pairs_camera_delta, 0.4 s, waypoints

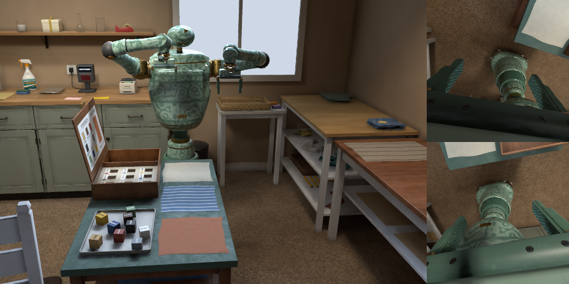R -269 -339 2126, -1 94 33, -99 5 -16, 110. L 87 -278 2102, -1 94 33, -99 5 -16, 110. Base. Camera 834, 1 -94 -33

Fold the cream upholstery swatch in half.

R: position x=-2 y=+1 z=-1 rotation rx=+0.0 ry=+0.0 rz=-0.1 | L: position x=-1 y=+0 z=-1 rotation rx=+0.0 ry=+0.0 rz=-0.1 | base forward=+3 left=+75 turn_left=-1.8
